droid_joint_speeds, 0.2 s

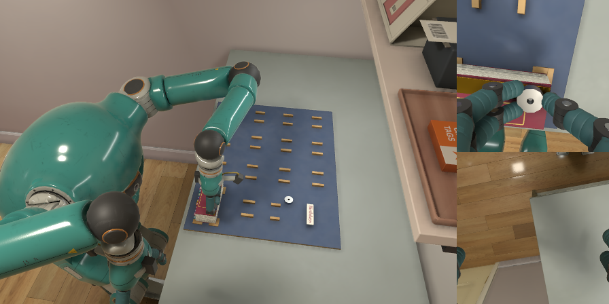R joints 46 134 9 106 137 -99 -59, 371 -345 1072, 0 0 -100, 0 100 0, 126, tips 0 -75 146, 12 74 147, -12 74 147. L joints 128 48 -74 116 -75 90 19, 390 12 889, 0 0 -100, 19 -98 0, 16, tips 0 16 145, 12 -17 146, -12 -16 146. Torso joints 337. Base. Camera 615 -611 1754, -19 68 -70, 96 27 0

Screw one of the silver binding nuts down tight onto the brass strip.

[0.00, 0.00, 0.00, 0.00, 0.00, 0.00, 0.00, 0.00, 0.000, 0.000, 0.000, 0.000, 0.000, 0.000, 0.000, 0.000, 0.000, -0.19, -0.05, 0.23, 0.02, -0.09, 0.18, -2.18, 0.99, 0.000, 0.000, 0.000, 0.000, 0.000, 0.000, 0.000, 0.000, 0.000, 0.001, 0.000, 0.000, 0.00]
